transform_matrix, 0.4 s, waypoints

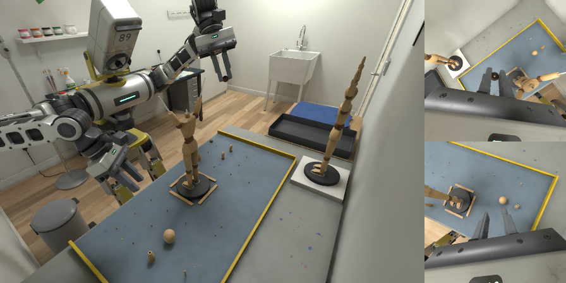R 457 -245 242, 41 28 -87, 57 -82 0, 28. L 539 69 467, 47 -20 -86, -71 -66 -24, 16. Base. Camera 867 -454 643, -49 68 -55, 82 58 -2
right matrix: 0.714 0.569 0.407 0.457 0.494 -0.822 0.283 -0.245 0.496 -0.001 -0.868 0.242; gripper: 0.028
left matrix: 0.523 -0.708 0.475 0.539 -0.721 -0.665 -0.197 0.069 0.455 -0.239 -0.858 0.467; gripper: 0.016
base: 0.000 0.000 0.000

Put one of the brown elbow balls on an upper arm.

right matrix: 0.714 0.569 0.408 0.457 0.493 -0.822 0.284 -0.245 0.497 -0.002 -0.868 0.242
left matrix: 0.524 -0.708 0.473 0.450 -0.766 -0.635 -0.100 -0.069 0.371 -0.310 -0.875 0.470; gripper: 0.000
